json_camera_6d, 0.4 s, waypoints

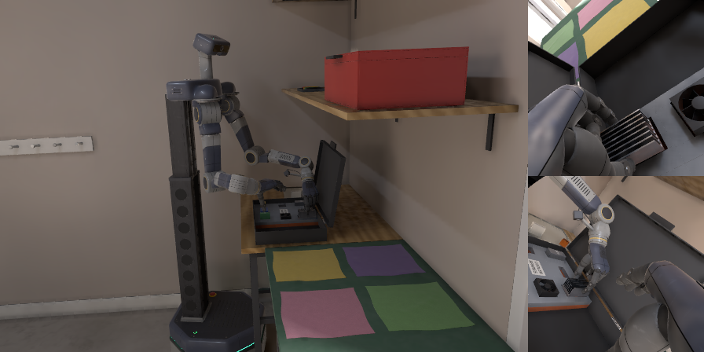R 32 96 1723, 38 71 60, 53 -69 49, 96, tips 15 -12 123, 21 106 124, 4 106 125, -13 107 122, -28 104 102. L 207 165 1969, 2 98 18, -6 -18 98, 25, tips 15 -20 124, 16 -74 125, 7 -45 62, -10 -43 56, -22 -42 51. Base. Camera 721, -4 -97 -25
{"right": {"position": [0.032, 0.096, 1.723], "rotation": [-0.757, -0.133, 0.639, 0.532, -0.694, 0.486], "gripper": 0.096, "thumb": [0.015, -0.012, 0.123], "index": [0.021, 0.106, 0.124], "middle": [0.004, 0.106, 0.125], "ring": [-0.013, 0.107, 0.122], "little": [-0.028, 0.104, 0.102]}, "left": {"position": [0.207, 0.165, 1.969], "rotation": [-0.998, 0.030, -0.051, -0.056, -0.178, 0.983], "gripper": 0.025, "thumb": [0.015, -0.020, 0.124], "index": [0.016, -0.074, 0.125], "middle": [0.007, -0.045, 0.062], "ring": [-0.010, -0.043, 0.056], "little": [-0.022, -0.042, 0.051]}, "base": [0.000, 0.000, 0.000]}

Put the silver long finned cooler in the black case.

{"right": {"position": [0.032, 0.096, 1.724], "rotation": [-0.757, -0.133, 0.639, 0.532, -0.693, 0.486], "gripper": 0.096, "thumb": [0.015, -0.012, 0.123], "index": [0.021, 0.106, 0.124], "middle": [0.004, 0.106, 0.125], "ring": [-0.013, 0.107, 0.122], "little": [-0.028, 0.104, 0.102]}, "left": {"position": [0.207, 0.172, 1.971], "rotation": [-0.998, 0.030, -0.052, -0.056, -0.176, 0.983], "gripper": 0.010, "thumb": [0.016, -0.038, 0.120], "index": [0.017, -0.055, 0.121], "middle": [0.007, -0.044, 0.063], "ring": [-0.010, -0.042, 0.056], "little": [-0.022, -0.042, 0.051]}, "base": [0.000, 0.000, 0.000]}
